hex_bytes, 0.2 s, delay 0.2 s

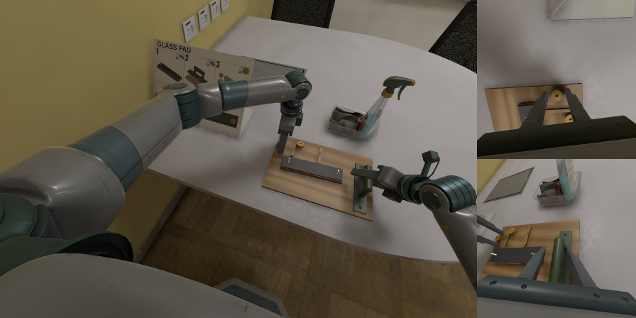R 414 611 386, -12 75 65, 86 40 -31, 56. L 166 635 548, 0 100 -1, 27 1 96, 46. Base. Head 22 53. Camera 661, 0 80 60, 100 0 0

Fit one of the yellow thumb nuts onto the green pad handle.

800800800800800800FFF7FF808801807817801FFF800800800800800
